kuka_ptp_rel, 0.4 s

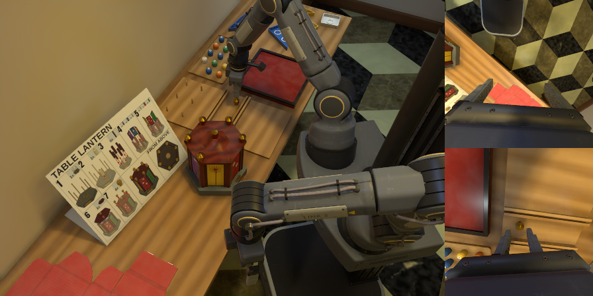R joints 31 30 -33 105 10 32 -42, 276 -533 882, 0 0 -100, 41 91 0, 33. L joints -10 15 -2 96 -20 73 15, 435 221 1124, 0 0 -100, 0 100 0, 110. Torso joints 575. Base. Camera 556 574 1987, -12 -60 -79, -98 20 0

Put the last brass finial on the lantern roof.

R: PTP_REL {A1 1.41, A2 1.97, A3 1.31, A4 -0.26, A5 1.03, A6 -1.75, A7 -0.68}
